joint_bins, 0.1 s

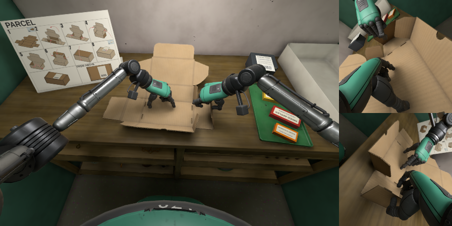R joints 42 43 -49 99 68 -65 -47, 486 -128 54, 18 -14 -97, 16 98 -11, 18, tips 20 26 103, 17 74 107, 6 44 74, -9 40 66, -21 39 59. L joints 46 23 -46 71 75 -71 -62, 518 61 15, 2 -2 -100, -7 100 -2, 65, tips 18 9 122, 15 -97 126, 6 -44 75, -10 -40 66, -21 -39 60. Torso joints 295. Base. Head 3 50. Camera 105 6 540, 58 3 -81, 6 -100 0

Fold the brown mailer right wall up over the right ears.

128 128 128 128 128 128 128 63 128 126 128 128 128 128 128 128 128 128 128 128 128 128 128 128 128 128 128 128 128 128 164 128 128 128 128 128 128 128 128 128 128 128 128 128 128 128 128 128 128 128 128 128
